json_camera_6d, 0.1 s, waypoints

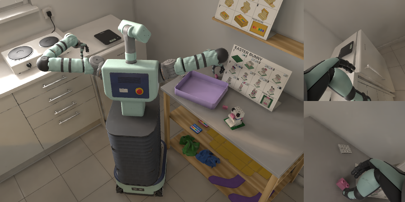R 492 -217 1981, 5 72 69, 98 -17 11, 38, tips 13 14 104, 18 65 105, 3 65 105. L -495 -350 1950, 5 72 70, -28 68 -68, 72, tips 13 3 104, 17 -81 105, 3 -82 106. Base. Camera 1298, -5 -72 -70
{"right": {"position": [0.492, -0.217, 1.981], "rotation": [-0.196, -0.673, 0.713, 0.979, -0.170, 0.109], "gripper": 0.038, "thumb": [0.013, 0.014, 0.104], "index": [0.018, 0.065, 0.105], "middle": [0.003, 0.065, 0.105]}, "left": {"position": [-0.495, -0.350, 1.950], "rotation": [0.958, 0.165, -0.236, -0.284, 0.678, -0.678], "gripper": 0.072, "thumb": [0.013, 0.003, 0.104], "index": [0.017, -0.081, 0.105], "middle": [0.003, -0.082, 0.106]}, "base": [0.000, 0.000, 0.000]}

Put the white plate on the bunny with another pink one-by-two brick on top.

{"right": {"position": [0.492, -0.217, 1.981], "rotation": [-0.196, -0.673, 0.713, 0.979, -0.170, 0.109], "gripper": 0.034, "thumb": [0.013, 0.017, 0.104], "index": [0.018, 0.062, 0.105], "middle": [0.003, 0.063, 0.105]}, "left": {"position": [-0.496, -0.350, 1.951], "rotation": [0.954, 0.171, -0.245, -0.295, 0.675, -0.677], "gripper": 0.072, "thumb": [0.013, 0.003, 0.104], "index": [0.019, -0.082, 0.105], "middle": [0.003, -0.082, 0.105]}, "base": [0.000, 0.000, 0.000]}
